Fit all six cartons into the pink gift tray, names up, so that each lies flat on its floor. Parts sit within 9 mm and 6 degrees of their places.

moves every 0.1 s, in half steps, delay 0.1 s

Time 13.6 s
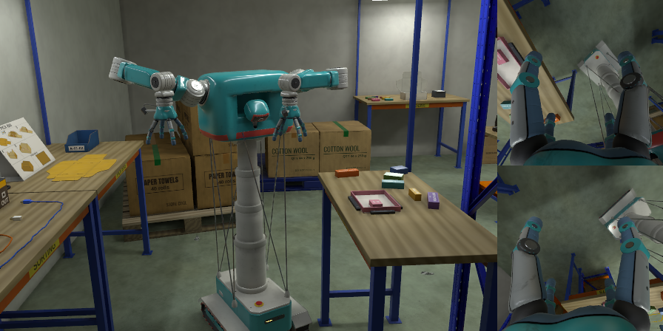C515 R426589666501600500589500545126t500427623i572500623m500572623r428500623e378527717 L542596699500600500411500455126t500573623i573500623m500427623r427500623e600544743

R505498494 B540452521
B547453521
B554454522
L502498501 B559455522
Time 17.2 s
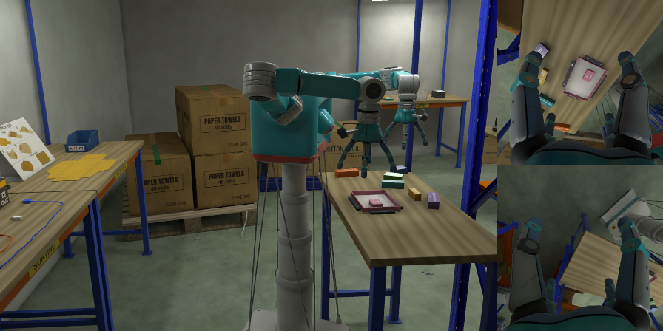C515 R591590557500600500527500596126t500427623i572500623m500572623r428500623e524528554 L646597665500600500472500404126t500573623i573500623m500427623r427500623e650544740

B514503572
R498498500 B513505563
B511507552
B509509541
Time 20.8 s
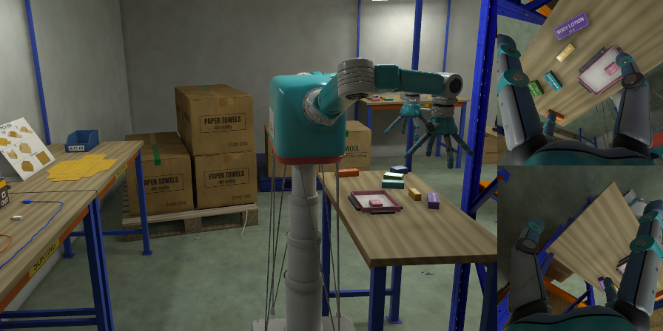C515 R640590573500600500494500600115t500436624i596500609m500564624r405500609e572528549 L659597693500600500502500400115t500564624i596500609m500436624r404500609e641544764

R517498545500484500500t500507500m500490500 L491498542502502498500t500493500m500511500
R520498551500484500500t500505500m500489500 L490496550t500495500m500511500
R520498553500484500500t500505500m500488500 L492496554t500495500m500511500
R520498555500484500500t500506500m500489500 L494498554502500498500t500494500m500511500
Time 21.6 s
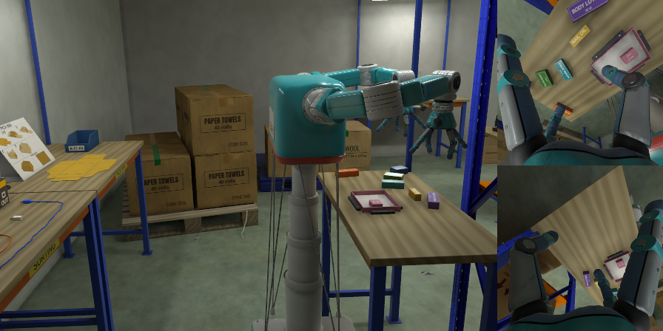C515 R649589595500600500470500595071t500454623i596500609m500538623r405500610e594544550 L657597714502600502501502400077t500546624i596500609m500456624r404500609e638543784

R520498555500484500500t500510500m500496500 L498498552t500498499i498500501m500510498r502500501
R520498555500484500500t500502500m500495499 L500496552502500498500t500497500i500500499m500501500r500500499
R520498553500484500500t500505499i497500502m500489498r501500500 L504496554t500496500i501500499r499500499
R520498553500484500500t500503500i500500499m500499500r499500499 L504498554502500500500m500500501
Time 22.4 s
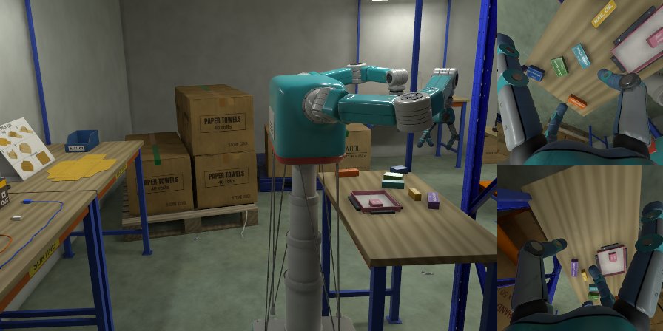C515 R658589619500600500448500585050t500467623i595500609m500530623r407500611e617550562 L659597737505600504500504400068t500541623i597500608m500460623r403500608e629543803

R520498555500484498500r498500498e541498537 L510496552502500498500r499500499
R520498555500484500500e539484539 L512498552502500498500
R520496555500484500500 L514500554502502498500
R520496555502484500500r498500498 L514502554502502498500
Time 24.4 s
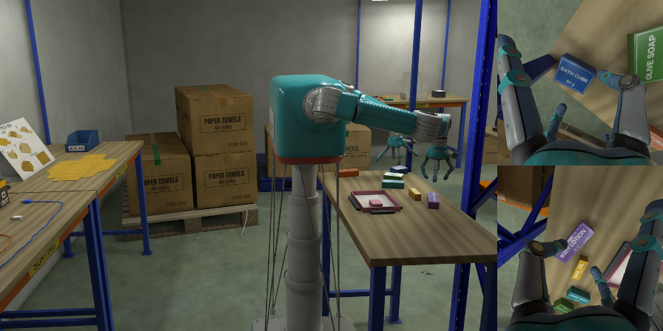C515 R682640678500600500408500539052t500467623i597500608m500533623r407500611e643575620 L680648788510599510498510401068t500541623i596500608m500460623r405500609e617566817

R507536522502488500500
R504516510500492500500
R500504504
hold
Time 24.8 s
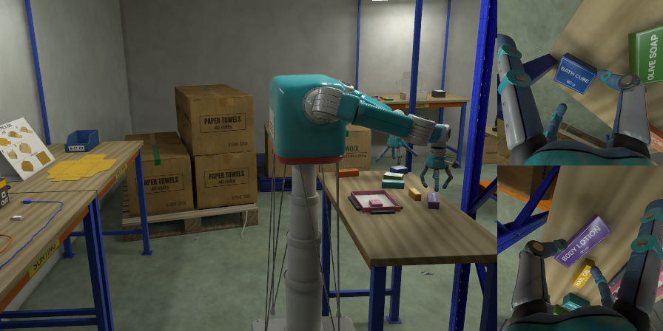C515 R684647682500600500405500532052t500467623i597500608m500533623r407500611e642578625 L680648788511599510498510401068t500541623i596500608m500460623r405500609e617566817

hold
hold
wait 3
R496494500 L498494500
hold
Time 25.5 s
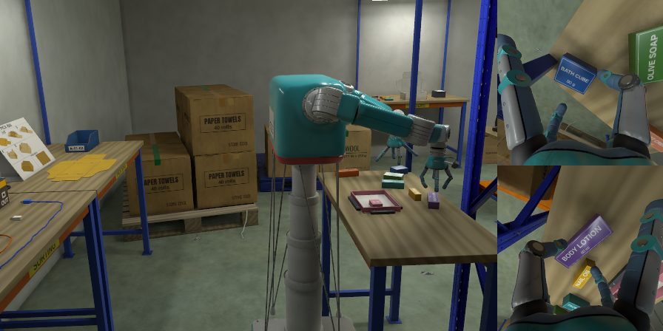C515 R684647682500600500405500532052t500467623i597500608m500533623r407500611e642578625 L680648788511599510498510401068t500541623i596500608m500460623r405500609e617566817

hold
hold
R496514500 L500506502
R494532502 L502514502
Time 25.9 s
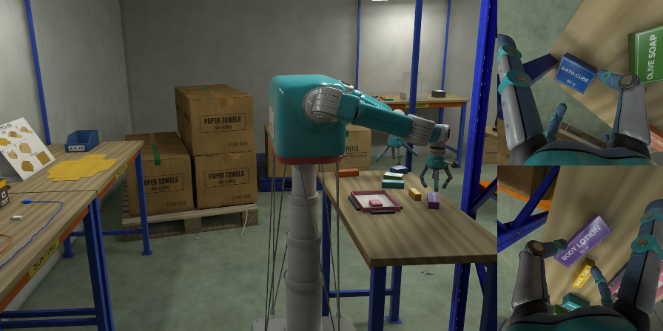C515 R684647682500600500405500532052t500467623i597500608m500533623r407500611e642578625 L680648788511599510498510401068t500541623i596500608m500460623r405500609e617567817

R494542502500498500500 L502524502
R496540500t500504500m500495500r497500497 L502528504
R498528500 L500532504
R498518500t500504500m500494500 L500534502t500495500m500504500r499500499
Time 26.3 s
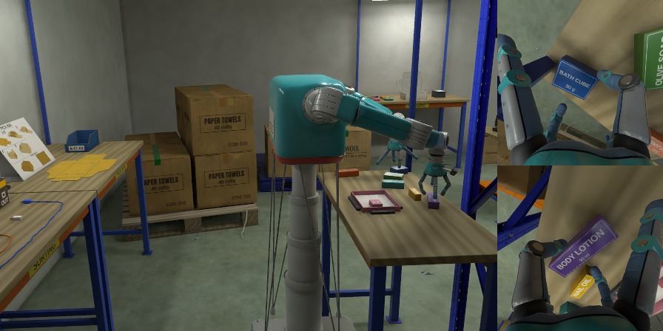C515 R683656682500600500405500532048t500469623i597500608m500531623r407500611e640583628 L681654789511599510498510401068t500541623i596500608m500460623r405500609e618570815

Rt500504500m500494500 L500526500m500505500
Rt500504500m500494500 L498516500t500495500m500505500
Rt500504501m500494500 Lt500494500m500505500
Rt500502500m500499499 L498500500t500494500m500505500
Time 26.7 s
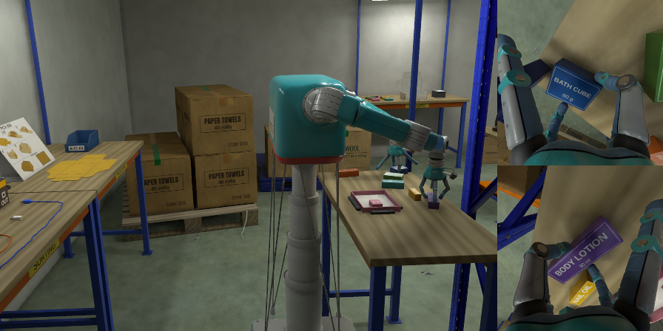C515 R683658683500600500405500531038t500473623i597500608m500525624r407500611e640583628 L681660789511599510498510401058t500536624i596500608m500464623r405500610e618573814

Rt500503499i499500501m500494498r497500497 Lt500494500m500505500
Rt500506497i497500503m500489495r499500499 Lt500497499m500505499
R498488500t500509496i495500504m500485494r502500502 Lt500494498i498500502m500510497r501500500
R498476500i494500505r504500503 Lt500491497i495500504m500516495r503500503
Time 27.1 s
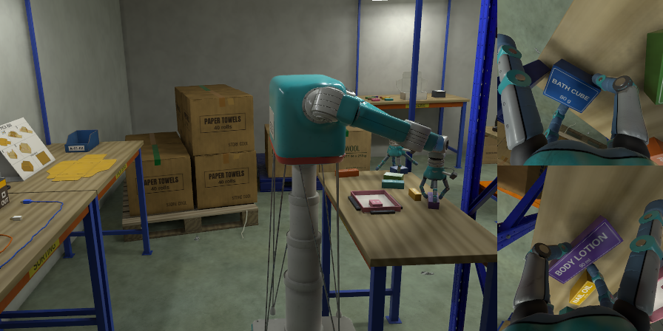C515 R683658683500600500405500532036t500474623i595500610m500523623r408500612e640583628 L681660789511599510498510401054t500532624i596500608m500466624r405500610e618573814

R494458500500498498500t500509497i495500504r505500503 Li493500505r505500504
R484446501500496500500i495500504r504500503 Lt500490497i495500504m500515496r505500504
R464450501500492500500i495500504r506500504 L492496500i495500504r505500504
R444462504500490500500i494500504 L484496499i494500504r505500503
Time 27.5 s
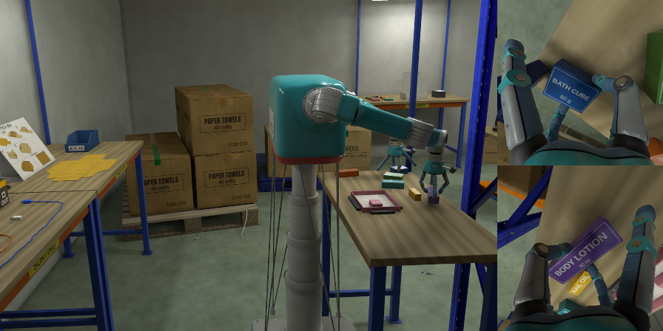C515 R681649683500600500404500530035t500475623i589500615m500523623r413500616e642579623 L681660789511599510498510401052t500532623i590500614m500467623r411500615e618573814

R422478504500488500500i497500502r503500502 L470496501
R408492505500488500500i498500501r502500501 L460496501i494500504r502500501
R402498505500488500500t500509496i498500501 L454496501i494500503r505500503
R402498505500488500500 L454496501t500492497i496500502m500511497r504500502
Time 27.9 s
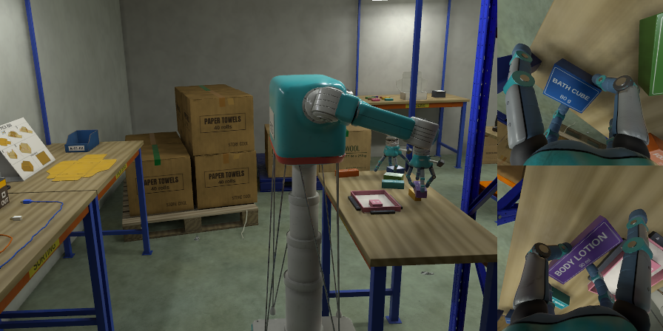C515 R664646683501600500402501521035t500475623i584500618m500523623r418500619e641579615 L675660789511599510498510401052t500532623i583500618m500467623r416500618e614571819

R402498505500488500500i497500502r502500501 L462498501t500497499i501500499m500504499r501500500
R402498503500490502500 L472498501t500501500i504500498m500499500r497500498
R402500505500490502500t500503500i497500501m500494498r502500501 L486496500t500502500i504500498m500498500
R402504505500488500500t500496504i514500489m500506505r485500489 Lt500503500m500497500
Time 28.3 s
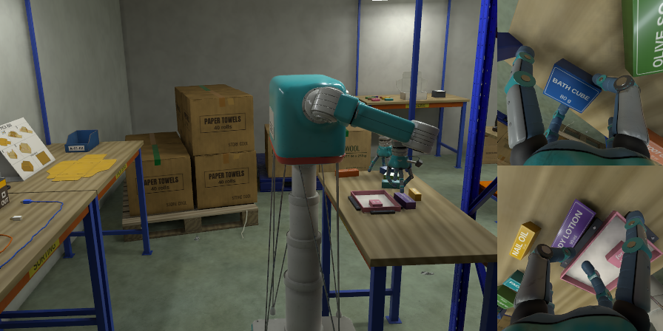C515 R643646684500600500401500513014t500483619i581500620m500511618r419500620e640582612 L668660789511599510498510401055t500534623i583500618m500466623r417500618e611570822

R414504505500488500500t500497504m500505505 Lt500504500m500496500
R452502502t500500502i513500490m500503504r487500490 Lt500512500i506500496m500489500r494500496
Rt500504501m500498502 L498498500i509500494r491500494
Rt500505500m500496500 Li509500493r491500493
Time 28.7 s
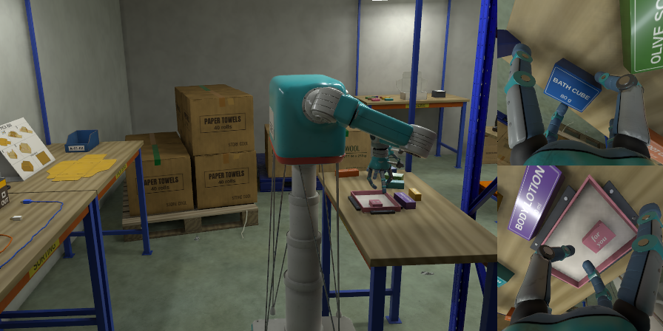C515 R628647685500600500400500507020t500482623i594500610m500515623r405500610e639585613 L668659789511599510498510401070t500542623i587500616m500459623r413500616e611570822

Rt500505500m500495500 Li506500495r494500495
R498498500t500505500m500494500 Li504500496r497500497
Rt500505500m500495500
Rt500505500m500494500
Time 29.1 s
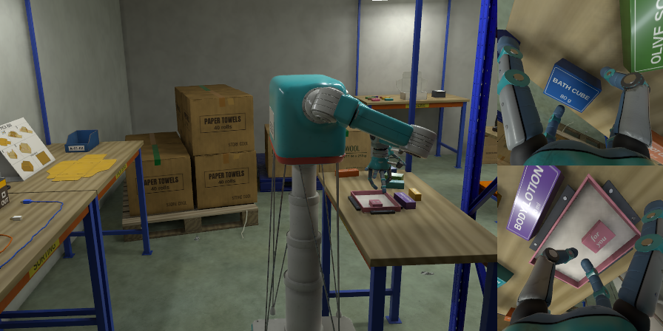C515 R629647685500600500400500507008t500488623i596500608m500509624r404500608e639585613 L667660789511599510498510401079t500547623i595500610m500454623r408500612e611570822

Rt500505500m500494500
Rt500492500m500510500 L500492500
R502496500t500482500m500520499 L498482500i501500500
R508496500500498500500t500477500m500527500 L498466500
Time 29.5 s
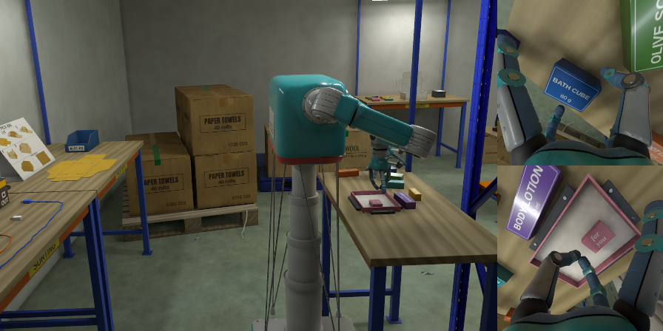C515 R629647685500600500400500507009t500487623i596500608m500509624r404500608e639585613 L668659789511599510498510401079t500547623i596500609m500454623r408500612e611570822

R516496499500496500500m500520500 L500450498
R524498499500494500500 L500444500500506500500
R530498499500494500500 L498452500498516504500
R534496499500494500500 L500466502498526506500
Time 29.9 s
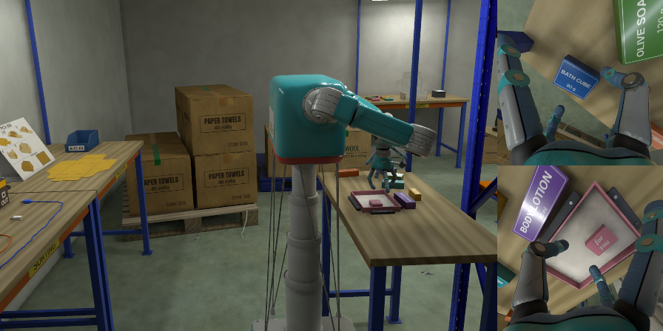C515 R633647685500600500400500503050t500468623i596500608m500532623r404500608e639583613 L668649789511599509494510401079t500547623i597500608m500454623r408500612e609564824

R538496499 L502482502498532506500
R538498499500496500500 L502492502498534506500
R536498499500494500500 L502498502500536506500
R536498499500494500500 L502498502500536508500
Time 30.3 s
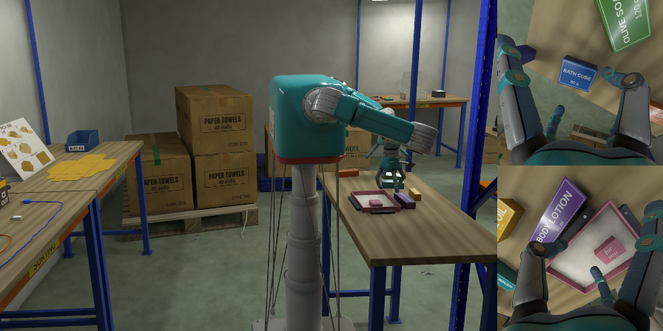C515 R641647685500600500400500500052t500467623i596500608m500533623r404500608e640581613 L668646790508600505471508405079t500547623i596500608m500454623r408500612e609562824

R536498499500494500500 L504498502500536508500
R536500499 L504498502500536506500
R536502499500496498500 L502498502500536506500
R532504499500494498500 L502496502502536506500
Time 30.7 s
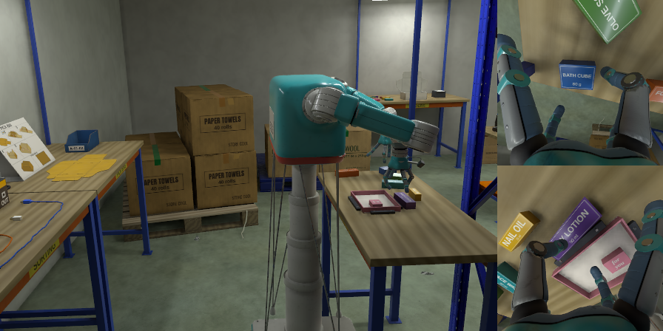C515 R650648684500600500400500496052t500467623i596500608m500533623r404500608e640580614 L669646790504600504446506416079t500547623i596500608m500454623r408500612e611562823

R526506499500494500500 L502496502502536506500
R520506499500496500500 L502498500502536508500
R510502498 L504498502504536506500
R502498500500498500500 L504500502504534506500
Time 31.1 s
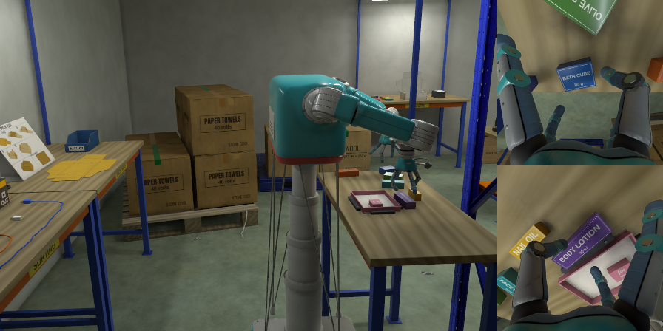C515 R655649684500600500400500493052t500467623i596500608m500533623r404500608e641580615 L670646790500600505425503434079t500547623i596500608m500454623r408500612e613563822

R500498500 L502502502504534506500
L500504502504536506500
L500504502504536506500
L502504500504530504500
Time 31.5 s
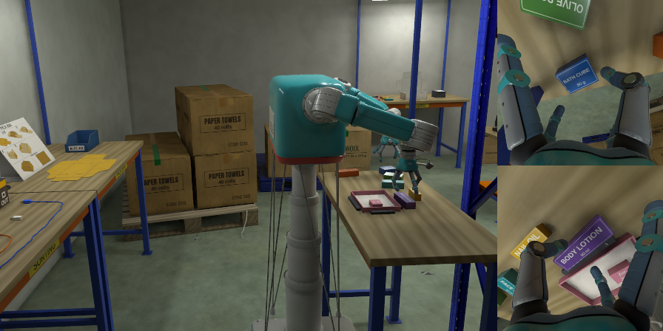C515 R656649684500600500400500492052t500467623i596500608m500533623r404500608e641580615 L670647791497600508410501457079t500547623i596500608m500454623r408500612e615563820

L500502500502520502500
L498498500502512502500
hold
hold
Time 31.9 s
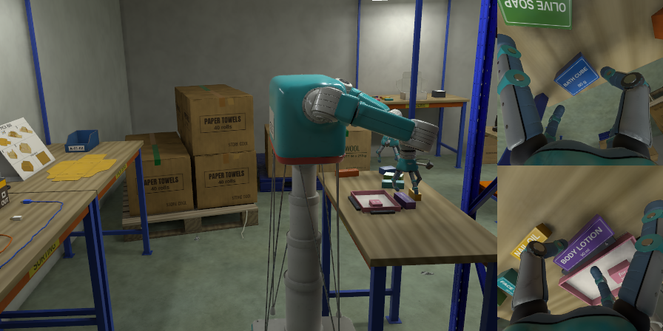C515 R656649684500600500400500492052t500467623i596500608m500533623r404500608e641580615 L671648791496599510405500470079t500547623i596500608m500454623r408500612e616564819

hold
hold
hold
R496512500
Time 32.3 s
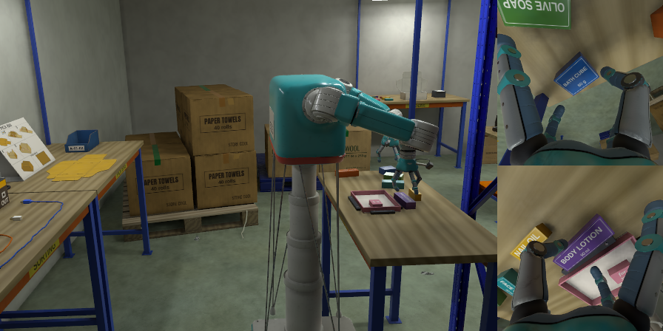C515 R656649684500600500400500492052t500467623i596500608m500533623r404500608e641580615 L671648791496599510405500469079t500547623i596500608m500454623r408500612e616564819

R496526500500498500500
R496534500
R498532500t500505500m500495500
R498524498t500506500
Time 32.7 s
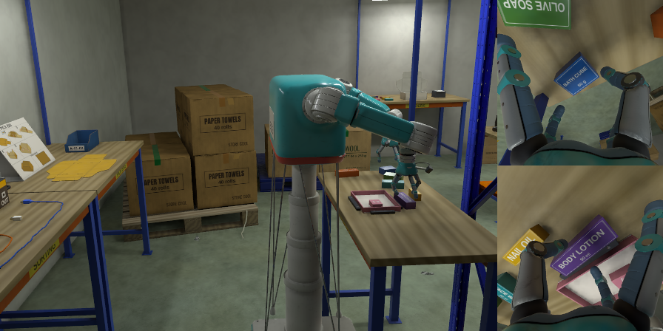C515 R655655684500600500400500491052t500468623i596500608m500533623r404500608e639584616 L671648791496599510405500469079t500547623i596500608m500454623r408500612e616564819

R498514500t500506500m500495500
Rt500506500m500494500
Rt500506500m500494500
Rt500506500m500494500
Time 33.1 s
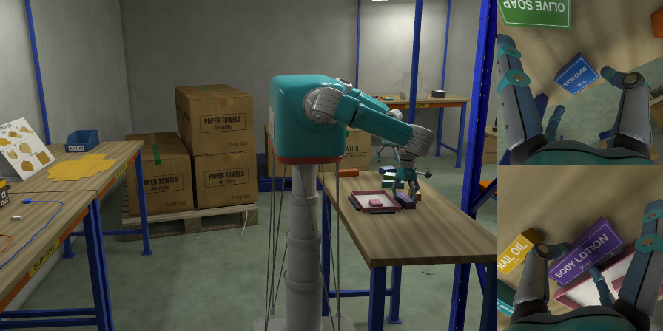C515 R655659684500600500400500491038t500475624i596500608m500527624r404500608e639585616 L671648791496599510405500469079t500547623i596500608m500454623r408500612e616564819

Rt500503498m500495498r500500501
Rt500506497i499500501m500490496r502500502
Rt500510495i497500503m500485493r505500504
Ri495500504m500486494r507500506
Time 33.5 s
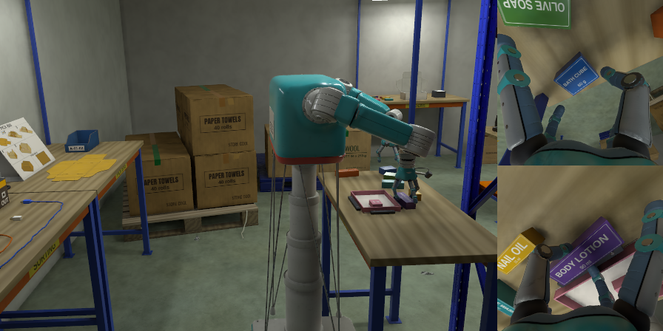C515 R655659684500600500400500491036t500476623i595500609m500525623r405500610e639585616 L671648791496599510405500469079t500547623i596500608m500454623r408500612e616564819

R498496500t500511496i495500504r506500505
R498488500i495500504m500486495r504500503
R498476500i495500504r503500502
R494458500i494500504r503500502
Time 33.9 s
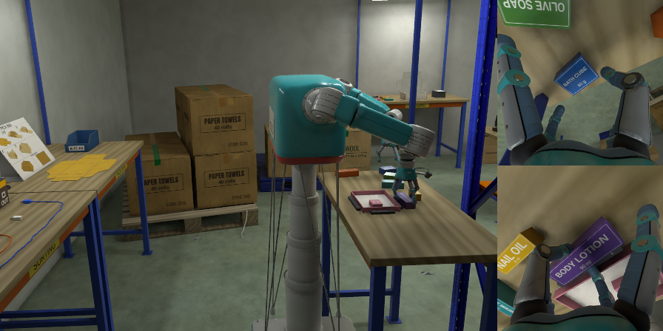C515 R655657684500600500400500491035t500477623i590500613m500525623r413500616e639584616 L671648791496599510405500469079t500547623i596500608m500454623r408500612e616564819

R484446499500502500500
R462450501t500510496i494500503m500485494r502500501
R438464502500504500500i494500503r502500501
R414480503
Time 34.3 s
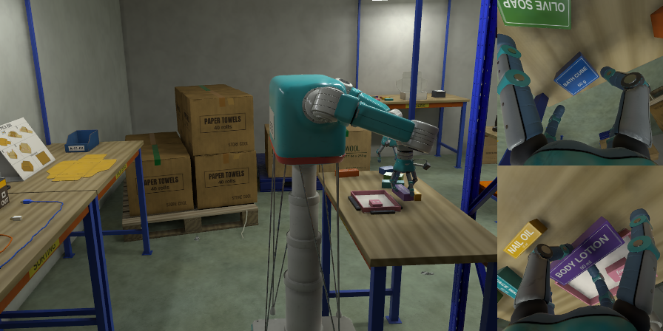C515 R649648684500600500400500492035t500477623i583500617m500525623r416500618e640580613 L671648791496599510405500469079t500547623i596500608m500454623r408500612e616564819

R400494503500504498500i496500502r503500502
R392504505500504500500
R394510505500504500500
R408510503500504500500i498500502r501500500
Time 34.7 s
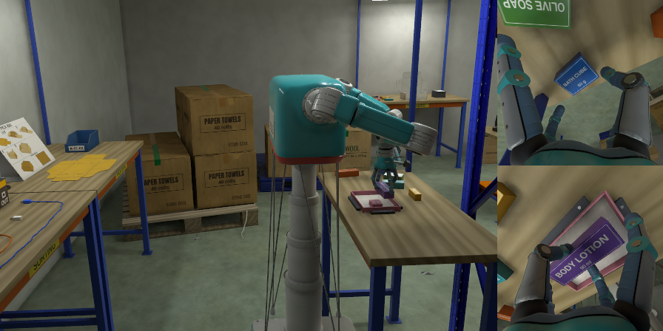C515 R628647685500600500400500495035t500477623i579500620m500525623r418500620e638586614 L671648791496599510405500469079t500547623i596500608m500454623r408500612e616564819

R426510502
R454506503500502502500i497500502
R476502501r502500501
R490498500500502500500r504500502
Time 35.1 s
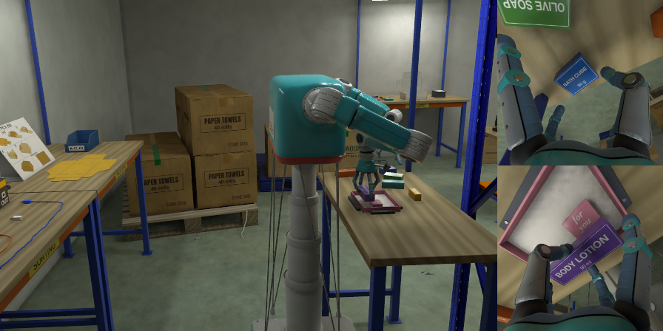C515 R615650686500600501400500497035t500477623i577500621m500525623r420500620e637590616 L671648791496599510405500469079t500547623i596500608m500454623r408500612e616564819

R496498500
hold
hold
hold
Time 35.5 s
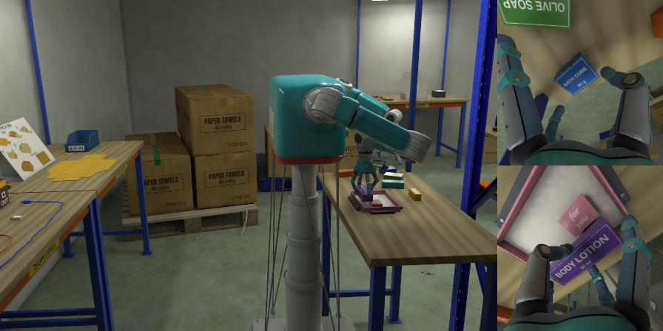C515 R614650686500600500400500498035t500477623i576500622m500525623r423500621e636590616 L671648791496599510405500469079t500547623i596500608m500454623r408500612e616564819

hold
hold
R498496500500498502500 L500514502500506498500
R496498500 L502532502500512498500
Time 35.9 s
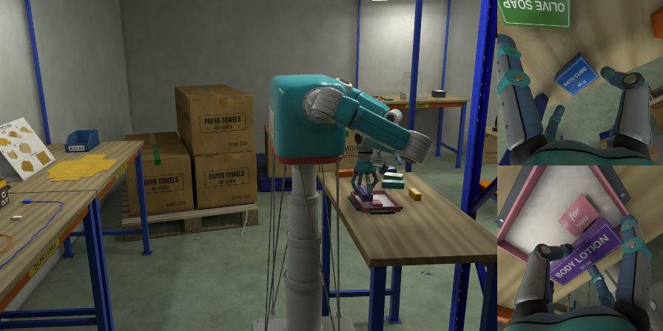C515 R614650686500600500400500498035t500477623i576500622m500525623r423500622e636590616 L671648791497599510405500470079t500547623i596500608m500454623r408500612e616564819

R496506500 L500540502500510500500
R496512500 L498538500t500496500m500504500r496500496
R498516500 L498528500500502500500t500495500m500505500
R498518500 L498516498t500495500m500505500
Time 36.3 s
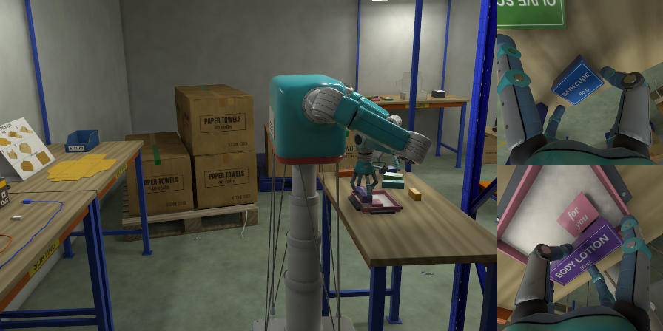C515 R614652686499600500400499497035t500477623i576500622m500525623r423500622e636592616 L671657792497599510403500475076t500545623i596500608m500455623r408500612e617569817

R498518500 L498506500t500495500m500505500
R496516500 Lt500495500m500505500
R496512500 Lt500495500m500505500
R496508500t500507497m500489496r501500500 Lt500499500m500501500
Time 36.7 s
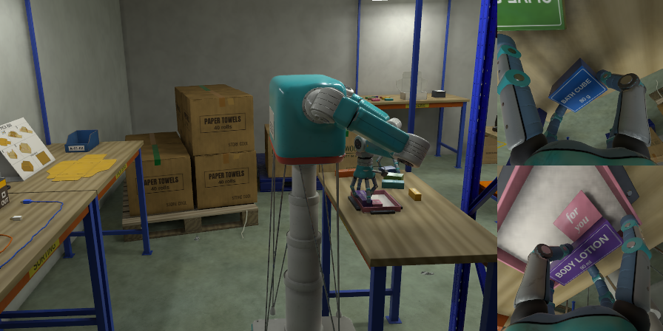C515 R613656686499600500400499497035t500477623i576500622m500525623r423500622e635594616 L671659791497599510403500476065t500539623i596500608m500460623r408500612e617570817

R498504500t500502499m500496499 Lt500496499i499500501m500507499r497500497
Rt500499500m500501500r499500500 Lt500492498i497500503m500512497r499500499
Rt500499500m500503501r499500500 Lt500490498i494500505m500515497r502500502
Rt500498500m500504501 L500496500i494500505r504500503
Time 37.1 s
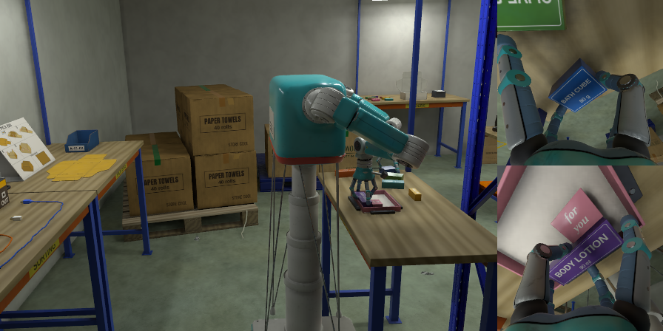C515 R613657686499600501400499497037t500474624i576500622m500525623r423500621e634594616 L671659791498599510403500476063t500538623i595500610m500461623r409500613e617570817

R498490498500500500500t500497500m500506501 L500488500t500489498i494500504m500515497r504500503
R498476498500498500500t500496499i506500497r495500497e510484502 L498476498i495500504r504500503
R500456500498494500500t500489500i512500493m500512500r489500494 L496458496500494500500i494500504r504500503
R506442498498488500500t500482500i515500490m500518500r489500493 L492448488500488500500e496468510
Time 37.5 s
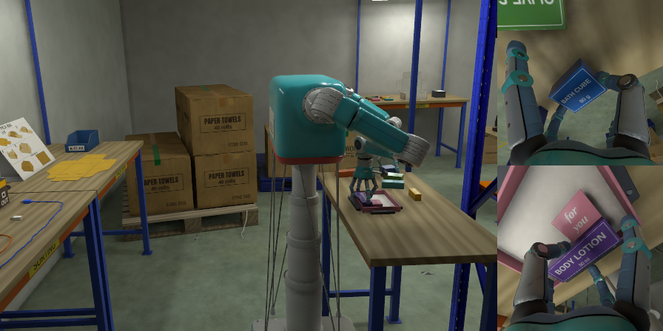C515 R613654685499600500400499496047t500470623i579500621m500530624r421500620e636591617 L671656791497599510403500475063t500538623i588500615m500462623r413500616e616567818

R514440492498476500500t500478500i511500493m500522500r490500493 L483450467498480498500e498468508
R524448487496468500500i509500494m500516499r495500496 L474462445498472498500i496500502
R535466481496462500500i506500495m500509499r494500496 L464478423498466500500i496500502
R543484479498462498500 L459492411496466500500i496500502
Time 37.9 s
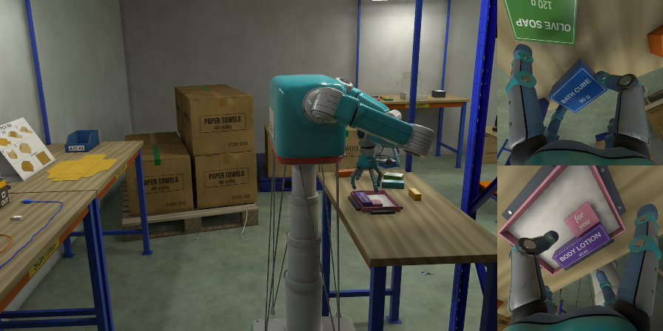C515 R617643683499600498403498477090t500448623i594500611m500551624r412500615e640581615 L667647783497600509409501459063t500538623i582500619m500462623r416500618e617563818

R547494477498462498500i502500498 L457498405496466498500i496500502
R547498475496462498500i502500498r495500495 L455498403498466498500
R545498475496462498500i502500498r496500496 L453498402498466498500i496500502
R545498477496464498500 L455496405498468498500
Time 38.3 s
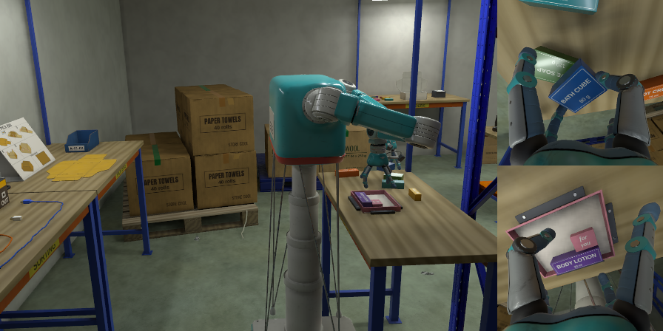C515 R628642678501600496413499450094t500447623i593500611m500553623r406500610e642575610 L658647762496600506422500438063t500538623i578500621m500462623r416500618e621566813

R545496477498464498500i502500498 L455496405498468498500
R545496475498462498500i502500498 L455498403496466498500
R545498475498462498500i502500498 L455498403498466498500
R547496477496462496500i502500498 L455498405498466498500
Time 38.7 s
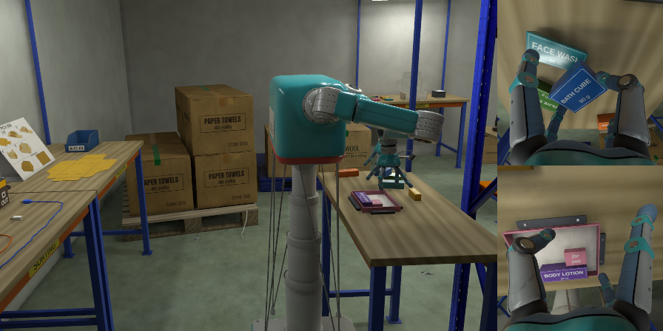C515 R638642673504600495430499428094t500446623i591500613m500553623r404500608e642570605 L648647741496600503439500420063t500538623i576500622m500462623r416500618e627572803

R547496477498462496500 L455498403498466498500
R545498475498464498500i504500497 L455498405498466498500
R545498475498462498500 L455498403498466496500
R545496477498462496500 L455498405498466496500
